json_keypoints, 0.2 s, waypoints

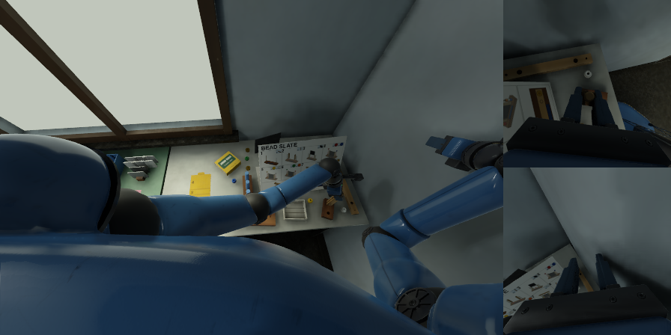R 557 -430 471, 79 -6 -62, -8 -100 0, 33. L 471 -283 142, -2 -53 -85, -100 3 0, 22. Base. Camera 95 21 868, 48 14 -87, 29 -96 0
{"right": {"points": [462.3, -422.1, 544.8, 558.7, -403.3, 470.9, 554.4, -456.3, 470.8]}, "left": {"points": [473.6, -219.5, 243.3, 450.4, -282.5, 141.7, 492.1, -283.9, 141.6]}, "base": [0.0, 0.0, 0.000]}

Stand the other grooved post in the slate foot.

{"right": {"points": [461.9, -424.4, 545.0, 558.8, -406.2, 471.4, 553.9, -460.3, 471.6]}, "left": {"points": [473.5, -220.8, 243.5, 461.3, -283.9, 141.7, 481.3, -284.6, 141.6]}}
